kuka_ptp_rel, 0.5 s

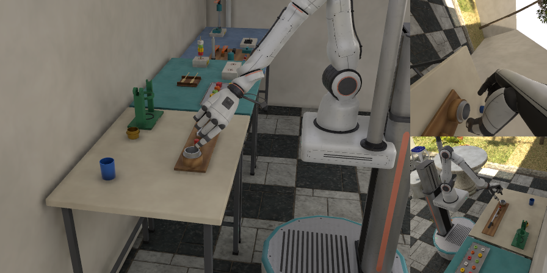R joints -16 4 139 -58 -31 -2, 539 225 121, 63 -2 -78, 5 100 2, 48, tips 22 19 177, 22 114 178, 9 62 105, -14 57 94, -30 55 85. Torso joints 505. Camera 217 1663 875, 19 -87 -45, -98 -20 -1

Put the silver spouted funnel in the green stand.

PTP_REL {A1 0.64, A2 1.19, A3 -0.81, A4 -2.89, A5 -1.56, A6 0.87}
GRIP(47.9)
